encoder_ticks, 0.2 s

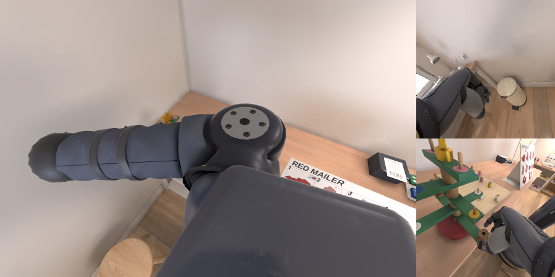R joints 82 -18 142 71 -163 -54 171, 441 -378 106, 9 -41 -91, -98 -22 0, 22, tips 15 21 124, 15 72 126, 7 43 73, -10 40 65, -22 40 58. L joints 9 79 -75 121 -28 -64 125, 338 410 118, 23 12 -97, -88 -41 -26, 0, tips 21 -44 80, 18 -48 125, 6 -43 74, -10 -40 66, -22 -39 60. Torso joints 882. Base. Head -71 52. Camera 75 -71 786, 20 -58 -79, -95 -32 0
2985,1842,3668,2850,192,1434,3990,22,15,21,124,15,72,126,7,43,73,-10,40,65,-22,40,58,2148,2950,1196,3419,1734,1316,3468,0,21,-44,80,18,-48,125,6,-43,74,-10,-40,66,-22,-39,60,882,0,0,2048,1240,2641

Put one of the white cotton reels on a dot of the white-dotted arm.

3048,1833,3687,2929,188,1452,3957,21,15,22,124,15,73,126,6,44,74,-10,40,66,-22,41,58,2148,2952,1197,3423,1735,1314,3467,0,22,-45,81,17,-48,125,6,-43,75,-10,-40,66,-22,-39,60,880,0,0,2048,1240,2641
